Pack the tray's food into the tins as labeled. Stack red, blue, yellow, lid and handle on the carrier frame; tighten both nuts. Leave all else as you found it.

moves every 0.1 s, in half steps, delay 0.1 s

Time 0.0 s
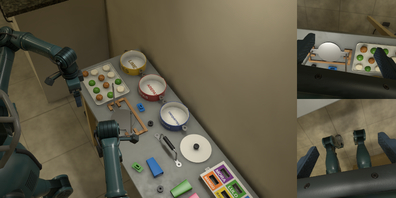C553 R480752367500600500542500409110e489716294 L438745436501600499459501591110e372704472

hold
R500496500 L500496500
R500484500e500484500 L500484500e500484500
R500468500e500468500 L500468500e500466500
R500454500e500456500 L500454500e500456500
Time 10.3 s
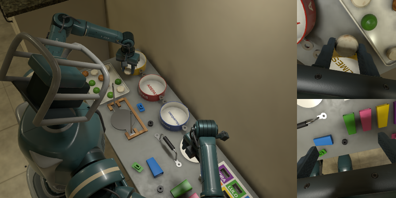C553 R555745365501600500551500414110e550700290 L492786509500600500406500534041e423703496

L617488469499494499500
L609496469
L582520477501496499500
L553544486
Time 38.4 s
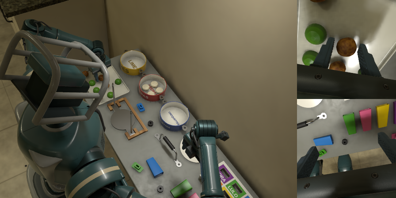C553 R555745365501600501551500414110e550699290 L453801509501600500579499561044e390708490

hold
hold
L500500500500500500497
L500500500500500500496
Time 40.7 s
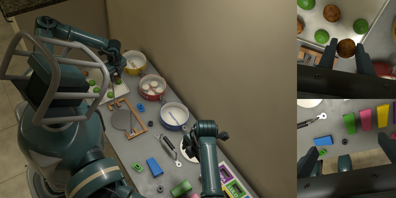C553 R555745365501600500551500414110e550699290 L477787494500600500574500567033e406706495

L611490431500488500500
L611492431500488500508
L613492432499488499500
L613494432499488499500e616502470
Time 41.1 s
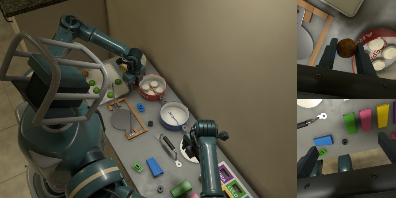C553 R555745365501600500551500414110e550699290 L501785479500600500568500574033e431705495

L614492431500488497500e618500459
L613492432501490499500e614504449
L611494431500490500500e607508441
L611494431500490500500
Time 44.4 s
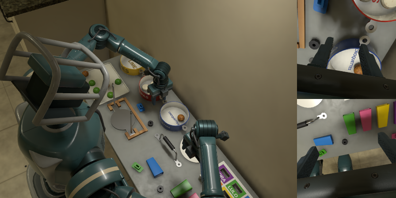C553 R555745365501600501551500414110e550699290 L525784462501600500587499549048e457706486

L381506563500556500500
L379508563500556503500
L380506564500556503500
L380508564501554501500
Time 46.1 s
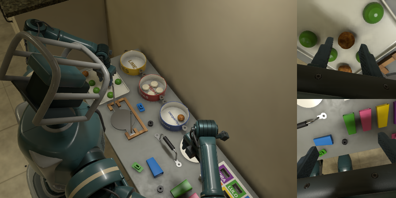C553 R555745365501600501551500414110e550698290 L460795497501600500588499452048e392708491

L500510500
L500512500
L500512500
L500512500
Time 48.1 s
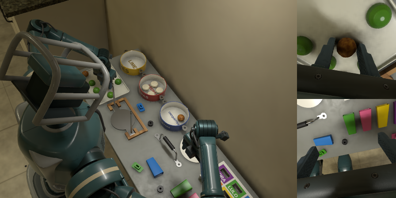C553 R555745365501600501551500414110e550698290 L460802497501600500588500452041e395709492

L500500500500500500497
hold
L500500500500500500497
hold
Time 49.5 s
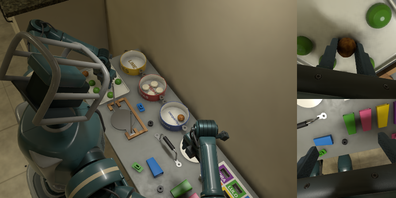C553 R555745365501600501551500414110e550698290 L460802497501600500588500452032e395709492

L506458497500498500500
L522444490500496500500
L544442481500492500500e526486510
L578456465499490501500e569484522
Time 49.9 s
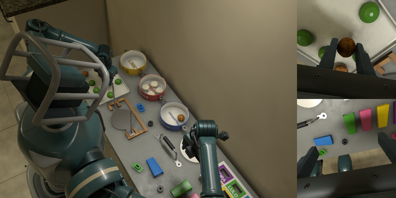C553 R555745365501600501551500414110e550698290 L463793495501600500589499454032e393708491

L604474454499488501500e603486523
L618484447501488501500e623488519
L623484444501486499500e629492509
L623484444500486497500e630492496
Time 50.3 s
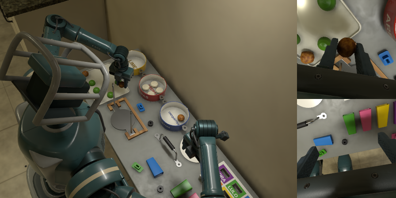C553 R555745365501600500551500414110e550699290 L485787485500600501592500462032e413705496

L623486444499486499500
L623488447500486500500
L622490446500486500500
L620490444500486500500
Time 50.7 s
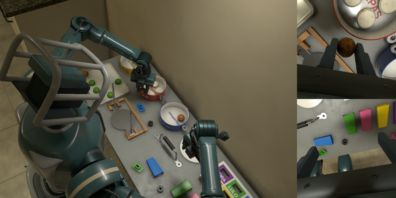C553 R555745365501600500551500414110e550699290 L512784473500600500596500472032e440704493

L622492443500486497500
L622492446500486497500
L618498447500488500500
L594514458501490499500
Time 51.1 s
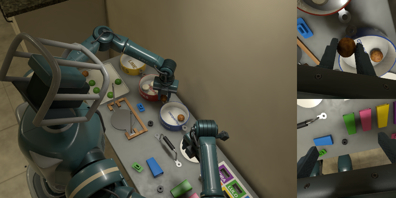C553 R555745365501600500551500414110e550699290 L537782461500600499598500482032e464706481

L567534471501492499500
L536554487
L515566495
L503560500
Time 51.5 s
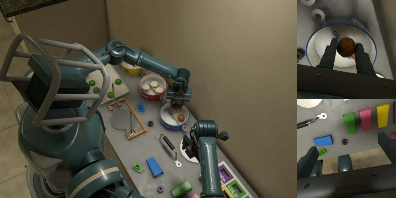C553 R555745365501600500551500414110e550699290 L550791456500600500599500487032e478713468

L500542503
L499526501
L500518500
L500508500
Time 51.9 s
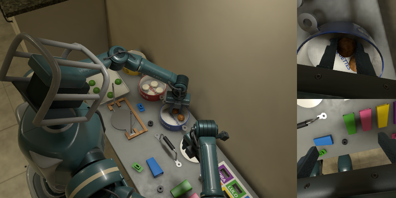C553 R555745365501600501551500414110e550699290 L550799456500600500599500487032e479719466

hold
L499500501
hold
hold
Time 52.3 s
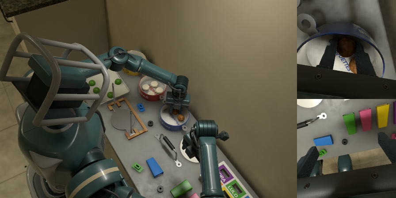C553 R555745365501600501551500414110e550699290 L550800456501600500599500486032e479719466

L500500500
L500500500500500500511
hold
hold
hold
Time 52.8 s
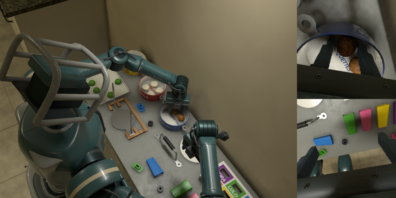C553 R555745365501600501551500414110e550699290 L550800456501600500599500487043e479719466

L500490500
L500474500
L497450503
L493426505500504500500
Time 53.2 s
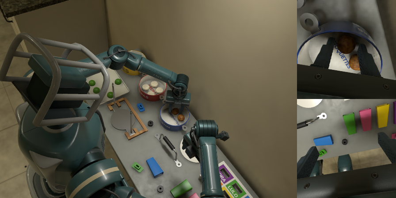C553 R555745365501600501551500414110e550699290 L550796456500600500599500486043e479718466

L477424517500512500500
L451444534500518500500e452454553
L425466551499522501500e430462566
L407478559499526501500
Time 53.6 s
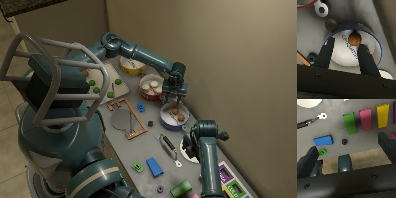C553 R555745365501600501551500414110e550699290 L543783461501600500597499477043e473709474

L394484561499528501500
L388484555500530500500
L386484548500532500500
L383484540500532500500
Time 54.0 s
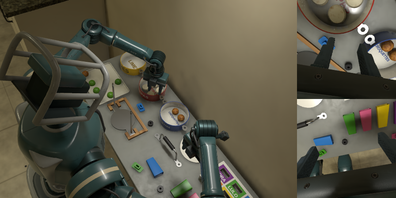C553 R555745365501600501551500414110e550699290 L520779473501600500590499457043e452704488

L383484531500532503500
L378484525500532503500
L378484516500532503500
L374484508500530500500
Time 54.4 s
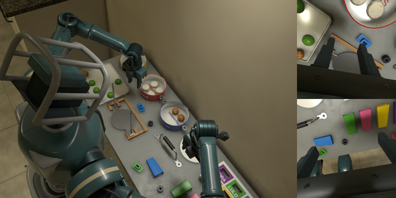C553 R555745365501600501551500414110e550699290 L495775479501600500578500437043e427702495

L377486499500530500500
L376488493499530501500
L383496486500526503500
L394508483500524503500
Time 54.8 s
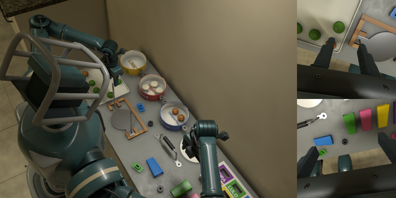C553 R555745365501600501551500414110e550699290 L469773479501600500562499422043e398704493

L418532483500520503500
L450562490499512501500
L477578495500506500500
L493576499
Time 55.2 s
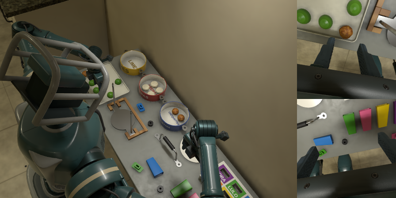C553 R555745365501600501551500414110e550699290 L454782476501600500553500415043e381707486

L500564500
L500548500
L499528501
L500512500
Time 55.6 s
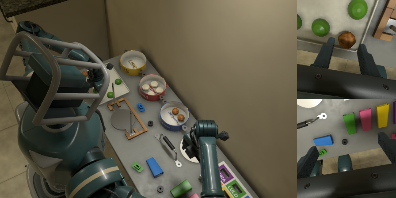C553 R555745365501600500551500414110e550698290 L453794476500600501552500415043e385708488

hold
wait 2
L500502500
L500506500
L500510500
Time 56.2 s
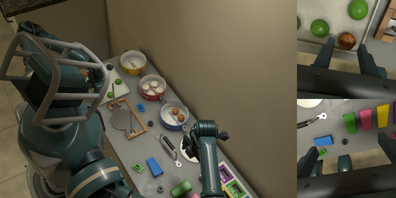C553 R555745365501600501551500414110e550698290 L454795476501600501552500415043e386709488

L501510499
L500512497
L499512499
L500512500
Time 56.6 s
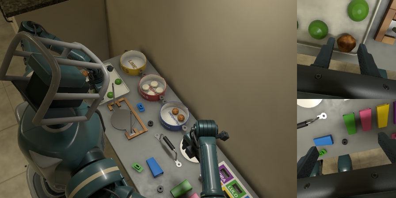C553 R555745365501600501551500414110e550698290 L454797476500600501552500415043e387709489

L500510500
L500510500
L500512500
L500512500
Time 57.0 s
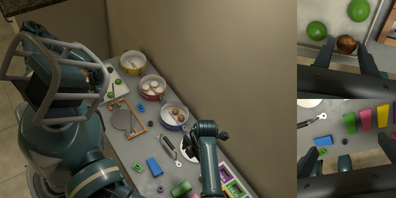C553 R555745365501600501551500414110e550698290 L454799476500600501552500415043e388709489

L500510500
L500508500
hold
hold
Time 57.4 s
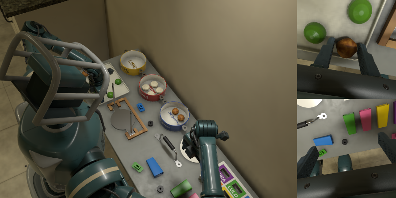C553 R555745365501600501551500414110e550698290 L454802476500600501552500415043e389710490

L500500500500500500497
hold
L500500500500500500496
hold
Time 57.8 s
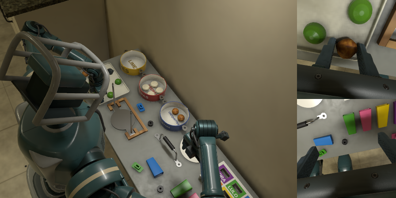C553 R555745365501600501551500414110e550698290 L454802476500600501552500415038e389710490

L500500500500500500497
hold
hold
hold
L500480500500500500497
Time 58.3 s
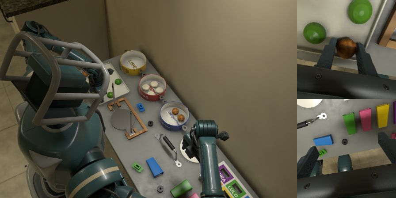C553 R555745365501600501551500414110e550698290 L454802476500600501552500415036e389710490

L500456500500500500496
L500424500500500500508
L501400501
L507382501499502501500
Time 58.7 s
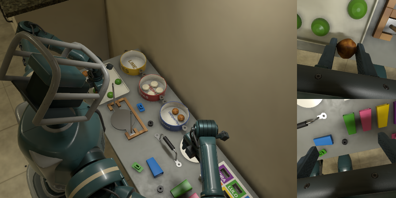C553 R555745365501600500551500414110e550699290 L454790476501600501552500415035e385708488

L517380502499506501500
L544388508500512500500
L573404512500514500500
L595430511499516501500e600468539
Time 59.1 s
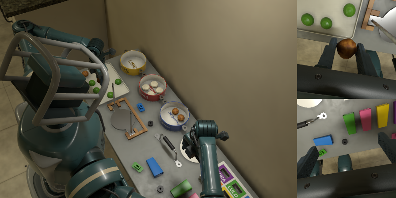C553 R555745365501600501551500414110e550699290 L460766477501600500547500412035e383706487

L605458506499518501500e614460535
L613494500500520500500e620470528
L620522493501518499500e630484518
L624540482501518499500
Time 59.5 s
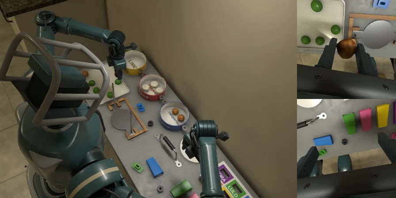C553 R555745365501600500551500414110e550699290 L483760478500600499535500406035e406700494

L620544474501520499500
L619544464500520497500
L615544456500520497500
L611544446500518497500
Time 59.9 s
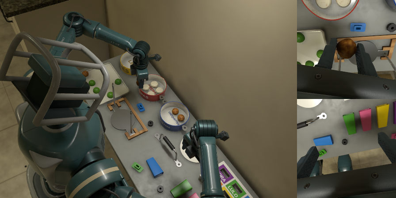C553 R555745365501600500551500414110e550699290 L508768471500600500522500402035e434700494

L606544437500518497500
L601544430500518500500
L594548426500516500500
L572560438500512497500e579532445
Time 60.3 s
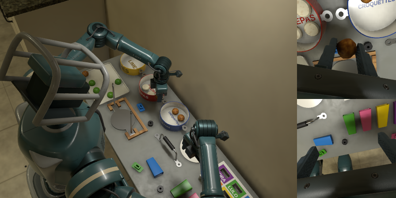C553 R555745365501600500551500414110e550699290 L530777458499600500509500400035e458705485

L549570455500510497500
L524574476
L509570490
L501556499
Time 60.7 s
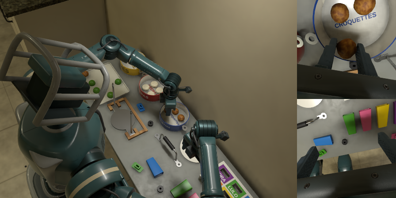C553 R555745365501600500551500414110e550699290 L539792449500600500503500400035e471712475

L499538501
L500524500
L500518500500502500500
hold
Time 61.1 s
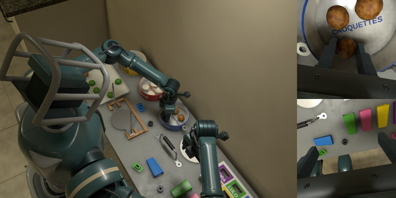C553 R555745365501600501551500414110e550699290 L539799449501600500503500400035e472718474

hold
hold
L500500500500498500510
L500500500500500500508
L500500500500500500500
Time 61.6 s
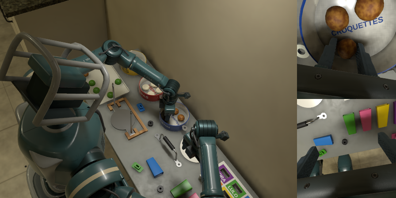C553 R555745365501600501551500414110e550699290 L539800449501600500503500400039e472718473

hold
L500490500
L500472500
L497448503500498500500
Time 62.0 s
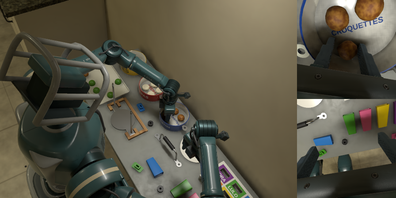C553 R555745365501600500551500414110e550699290 L539799449501600500503500400043e472718473

L490430505500494500500
L472432516500488500505
L446454532500484500500
L422480548499478501500
